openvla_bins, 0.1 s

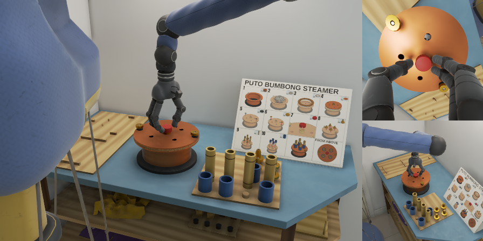R -53 15 1334, 0 92 40, -83 23 -52, 44, tips 0 -34 176, 15 32 178, -15 33 178. Base. Camera 696, 0 -92 -40

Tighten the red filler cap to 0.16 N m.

127 129 129 129 94 115 75 128 128 128 128 128 128 128 128 128 128 128 128
